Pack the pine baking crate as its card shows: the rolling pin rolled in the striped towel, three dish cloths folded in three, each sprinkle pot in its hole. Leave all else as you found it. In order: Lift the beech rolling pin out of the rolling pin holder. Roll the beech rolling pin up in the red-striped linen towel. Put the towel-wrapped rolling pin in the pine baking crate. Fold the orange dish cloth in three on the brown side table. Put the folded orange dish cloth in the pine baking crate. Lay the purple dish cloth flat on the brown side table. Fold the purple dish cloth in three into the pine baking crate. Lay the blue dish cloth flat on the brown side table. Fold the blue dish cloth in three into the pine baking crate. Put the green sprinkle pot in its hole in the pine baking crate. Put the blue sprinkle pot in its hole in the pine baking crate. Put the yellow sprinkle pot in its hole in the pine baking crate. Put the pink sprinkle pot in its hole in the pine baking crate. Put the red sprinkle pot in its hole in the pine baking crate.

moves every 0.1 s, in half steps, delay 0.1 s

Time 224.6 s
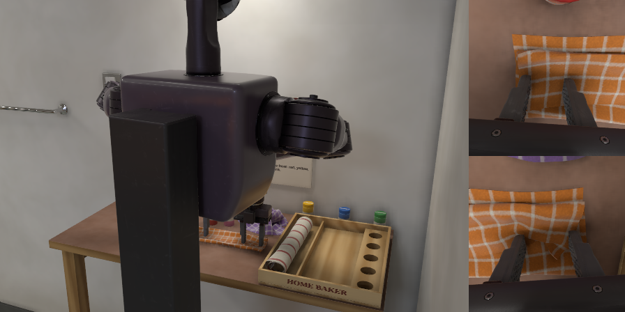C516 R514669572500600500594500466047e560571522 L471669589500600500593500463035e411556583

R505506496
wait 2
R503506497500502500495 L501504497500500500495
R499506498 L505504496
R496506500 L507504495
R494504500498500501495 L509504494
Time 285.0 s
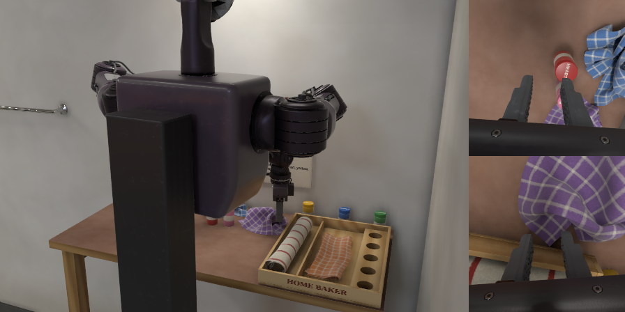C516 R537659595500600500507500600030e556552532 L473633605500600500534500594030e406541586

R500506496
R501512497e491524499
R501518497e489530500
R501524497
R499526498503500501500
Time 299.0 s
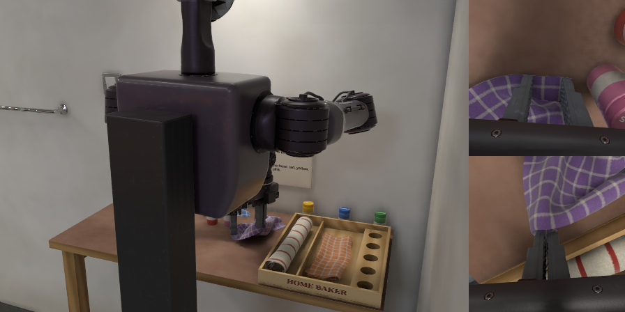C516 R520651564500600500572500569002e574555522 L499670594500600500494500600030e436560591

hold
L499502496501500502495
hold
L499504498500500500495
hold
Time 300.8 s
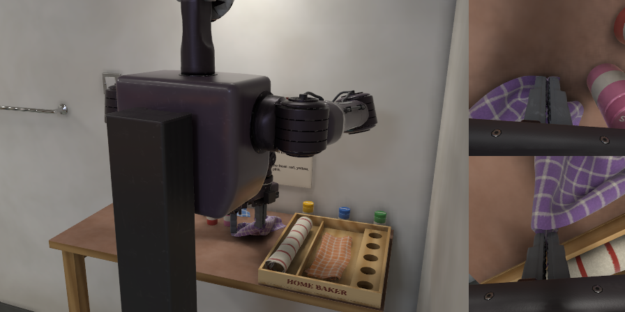C516 R520650564500600500572500569002e574555522 L499670594500600500494500600002e436561591

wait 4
L499504498
hold
L499502496
hold
hold
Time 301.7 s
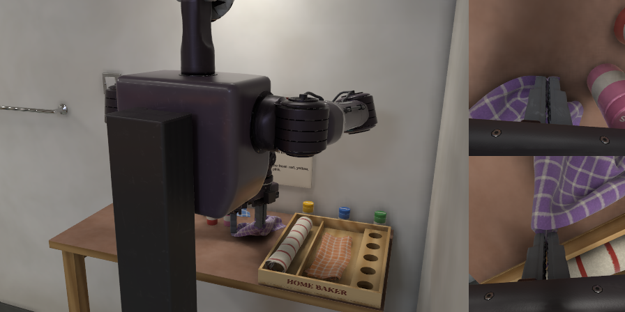C516 R520651564500600500572500569002e574555522 L499670594500600500494500600002e436561591

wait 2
R501498497 L499498496501498502500
R504494499 L500492496
R504490499500502500500e502488499 L502478495500496500500
R506486498e499480503 L504464494500496500500
R506480498e499472503 L503456492500494500500
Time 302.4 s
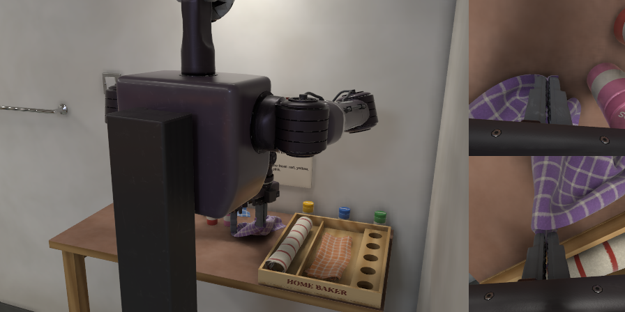C516 R520650564500600500573501569002e574554522 L499668594500600500492500600002e435560591

R506478500500502500500e500472500 L503452490500492500500
R508478499e504474499 L500454489501492502500
R508474499500502500500e501472497 L501452491501492502500
R508472499500504500500e501468497 L501452491500488500500
R507472497500506500500e501478497 L496452491500484500500
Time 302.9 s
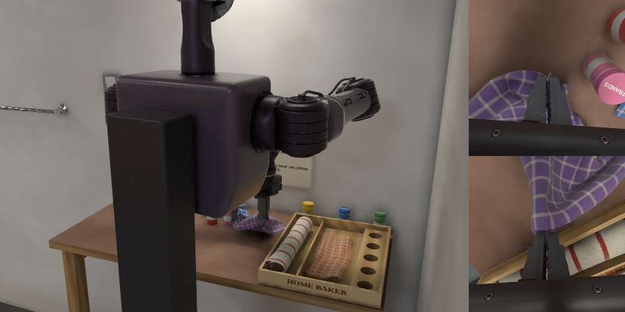C516 R522644565500600500574500568002e575546522 L499655592500600500485500599002e433554592

R508470499500506500500e506478493 L496450491500482500500
R510470498500506500500e500474496 L496454489500480500500
R510466498500508500500e500464494 L496452489500478500500e496472500
R511464500500508500500e501466493 L494450490500478500500e497458497
R510466498500506500500 L491454488500478500500e499460496
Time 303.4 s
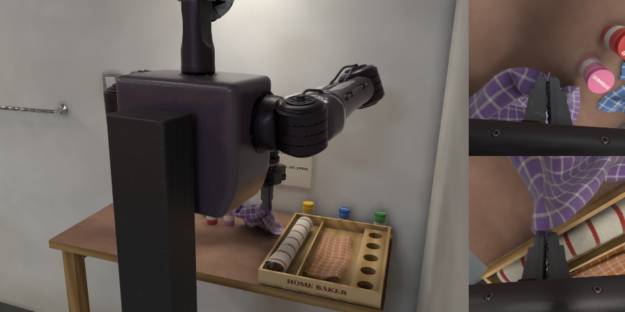C516 R524635565500600500578500563002e576537520 L498642590500600500467500595002e429548592

R508462499500506500500 L492452490500478500500e498456494
R508464499500508500500e499472492 L491454488500480500500e497458493
R506462500500508500500e494462491 L491454488500480500500e493460492
R504460500500506500500e495468493 L489452489500478500500e496458489
R502462499500506500500e497476493 L490452491500478500500e496456489
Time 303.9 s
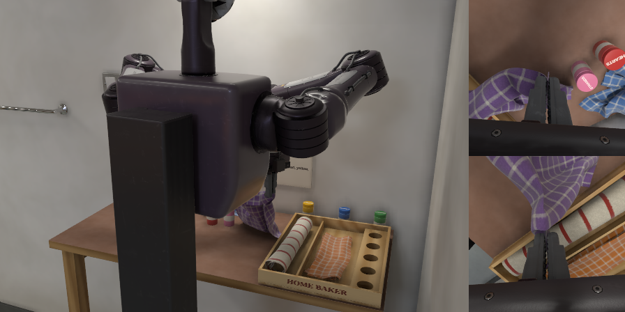C516 R527625565500600500582500558002e576529517 L496629588500600501449500586002e426535590

R498460501500508500500e493470492 L488450492501476502500e493458488
R497456503500508500500e486462493 L486448493499476503500e490458485
R495452504500508500500e486466493 L484446493498476501500e486456482
R493452503500508500500e489474494 L484446493500476500500e482460481
R490456502500508500500e483470496 L480450493500476500500e480470482
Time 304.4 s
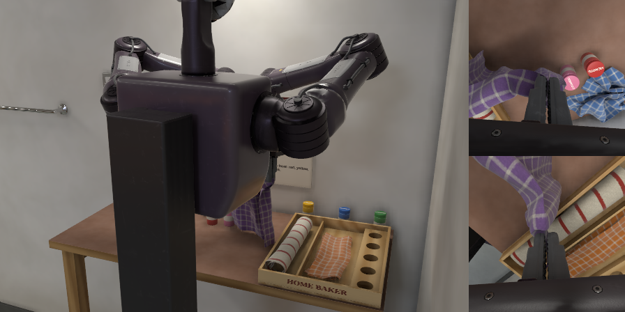C516 R526613567500600500585501552002e574520515 L492615586500600500431500572002e422523586

R491460504500508500500e479466496 L478456494500476500500e478474483
R489466504500508500500e480476497 L477464496500476500500e480474482
R486474503500508500500 L475472497500476500500e479484485
R482480503500506500500 L473478496500478500500
R478486504502506499500 L467484498501482502500
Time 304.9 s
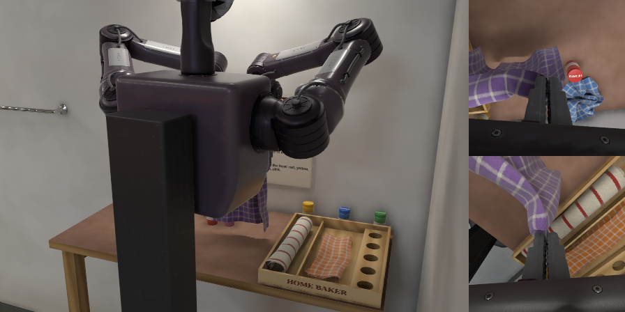C516 R523603568500600499589501545002e570513514 L486604586500600500416500554002e414516581

R470490506502506499500 L460488501501484502500
R465490505500504500500e467490513 L453490502500486500500e460502481
R464492506500504500500e461482509 L456494503500486500500e463494478
R465494505500504500500e465490510 L460494501500488500500e469500482
R477496503 L472496500500492500500
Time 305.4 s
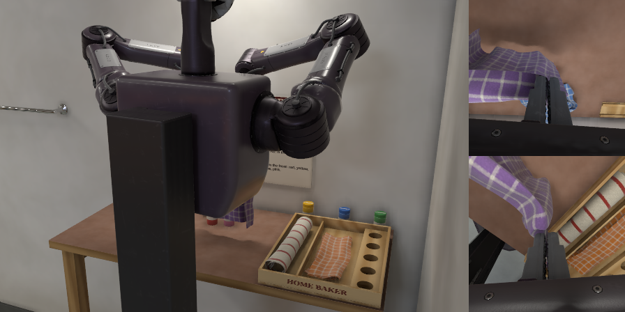C516 R514601571500600500591500541002e562510516 L474601587500600500408500540002e403516576

R487498501 L485498500501496502500
L495498498
hold
hold
hold
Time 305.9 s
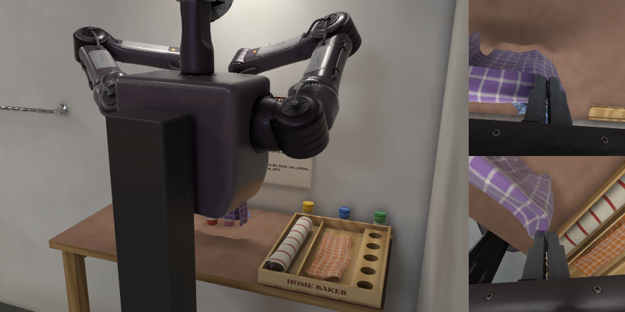C516 R511600572500600499592500540002e559510518 L470601588499600500407499536002e399517575

hold
hold
hold
hold
hold
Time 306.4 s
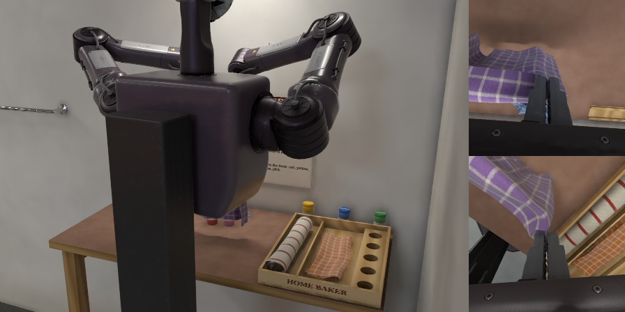C516 R510600572500600500591500540002e559510518 L470601587499600500407499536002e399517574

hold
hold
hold
hold
hold
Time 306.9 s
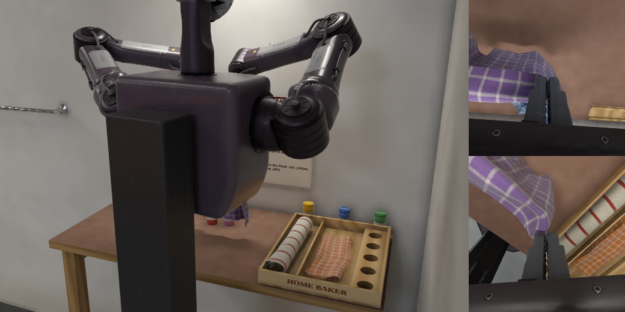C516 R510600572500600500592500540002e559510518 L470601587499600500407499536002e399517574

hold
hold
hold
hold
hold
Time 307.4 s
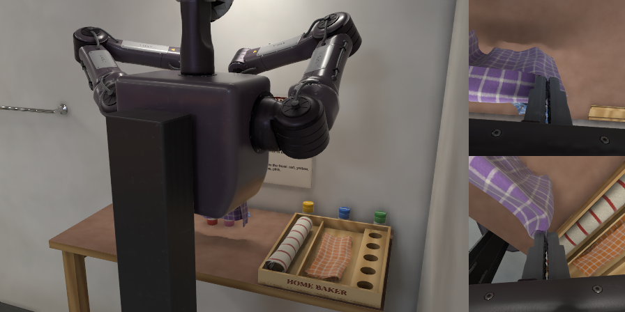C516 R510600572500600500592500540002e559510518 L470601587499600500407499536002e399517574

hold
hold
hold
hold
hold
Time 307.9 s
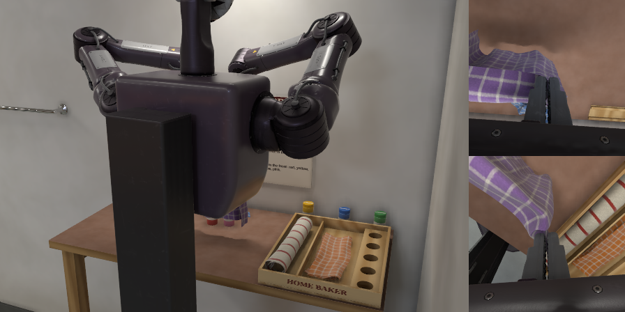C516 R510600572500600500592500540002e559510518 L470601587499600500407499536002e399517574

hold
hold
hold
hold
B499505500
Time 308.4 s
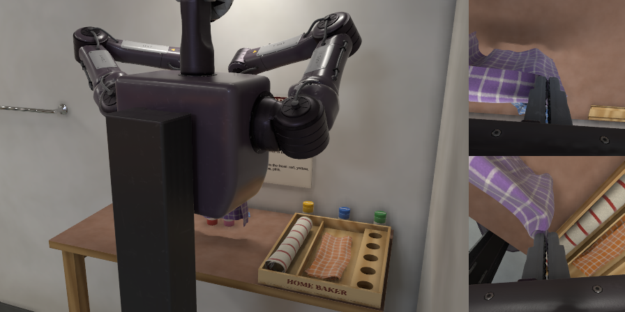C516 R510600572500600500592500540002e559510518 L470601587499600500407499536002e399517574

B498513500
B496522499
B494530499
B493537499
B492543500
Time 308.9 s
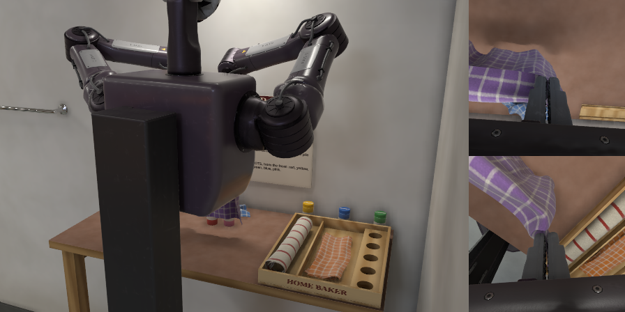C516 R501600575499600500592501540002e550510521 L460601591499600500407499537002e390517578

L497500499 B491548499
B491551499
B491553499
B491553499
B491552499
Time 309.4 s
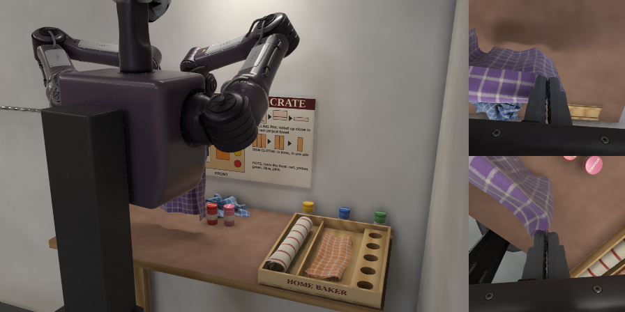C516 R474600585500600500592500540002e525510530 L433601601500600500407499537002e365517587

B491549499
B491545499
B493539499
B494532499
B496524499
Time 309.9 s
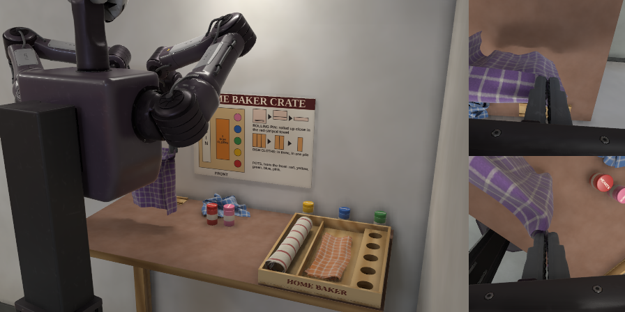C516 R450600594500600500592500539002e500510538 L409601610500600500407500537002e341517597

B497516500
hold
hold
hold
hold
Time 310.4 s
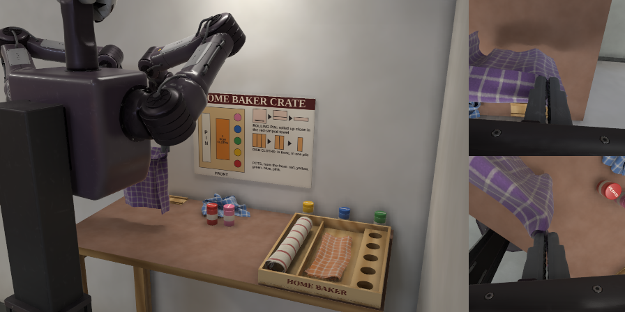C516 R445600596500600500592500539002e493510541 L405601611499600500407499537002e334517600

hold
hold
hold
R503498497
hold
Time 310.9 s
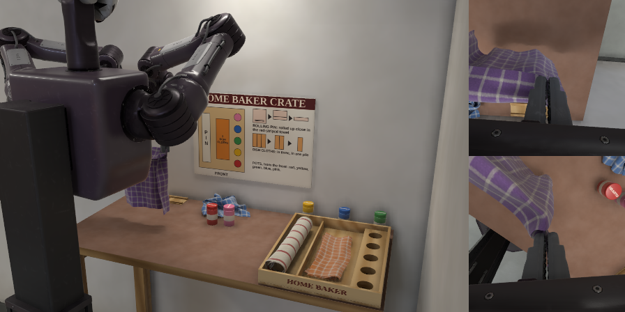C516 R444600596500600499592500539002e493510541 L404601612500600500407500537002e333517599

hold
hold
hold
hold
hold
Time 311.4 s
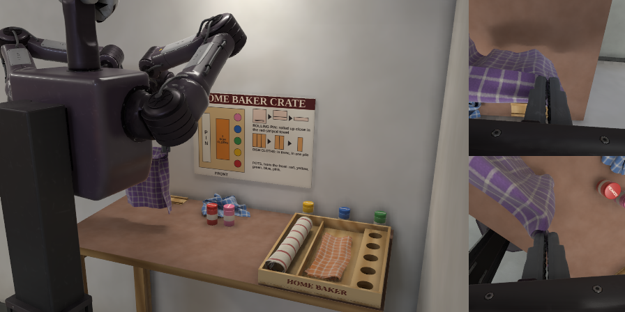C516 R445600596500600500592500539002e493510541 L404601612499600500407499537002e333517599

hold
hold
hold
hold
hold
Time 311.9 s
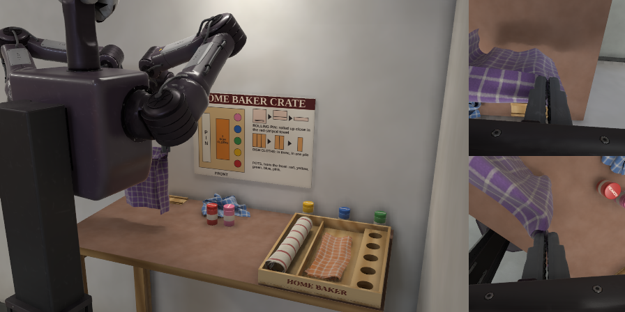C516 R445600596500600500592500539002e493510541 L404601612499600500407499537002e333517599

hold
hold
hold
hold
hold
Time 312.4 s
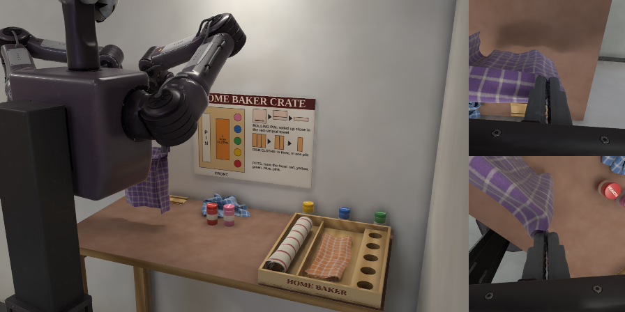C516 R445600596500600500592500539002e493510541 L404601612499600500407499537002e333517599

hold
hold
hold
hold
hold
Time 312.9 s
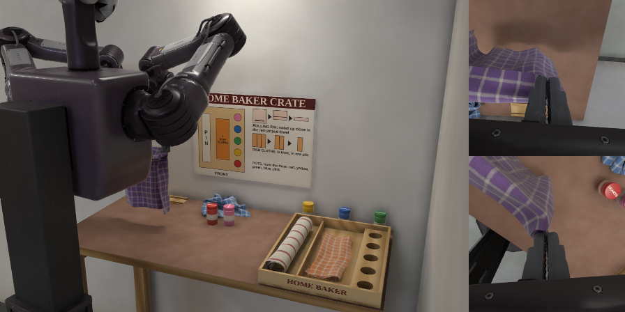C516 R445600596500600500592500539002e493510541 L404601612499600500407499537002e333517599

hold
hold
hold
hold
hold
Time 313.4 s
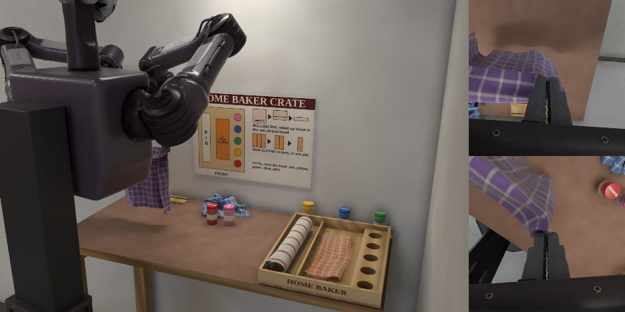C516 R445600596500600500592500539002e493510541 L404601612499600500407499537002e333517599

hold
hold
hold
hold
hold
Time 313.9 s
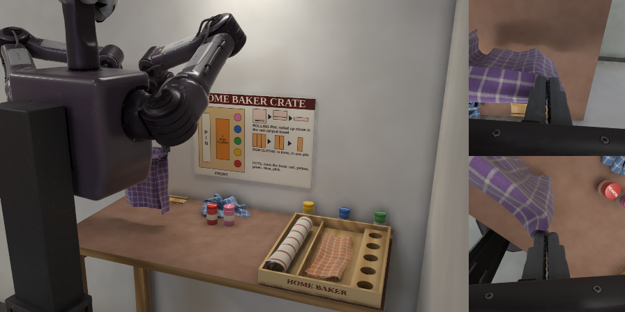C516 R445600596500600500592500539002e493510541 L404601612499600500407499537002e333517599

hold
hold
hold
hold
hold
hold
